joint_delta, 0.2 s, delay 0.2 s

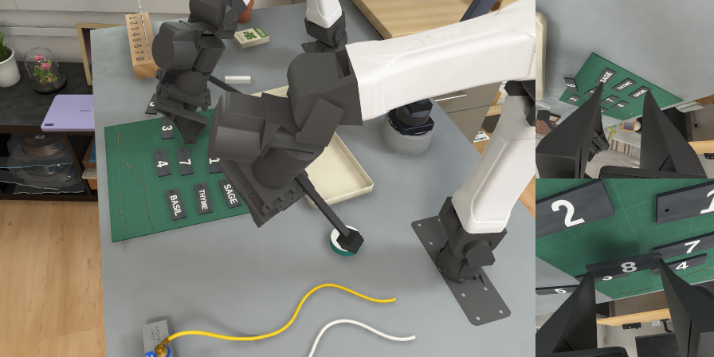R joints 31 19 104 33 108 35, 429 -113 30, 49 -6 -87, 14 99 1, 69. L joints 12 -1 106 59 67 -51, 353 205 118, 17 -43 -89, 91 41 -2, 44. Camera 476 586 640, -20 -64 -74, -96 28 1

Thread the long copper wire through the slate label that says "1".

R542591376527489476490 L512507494500493404500
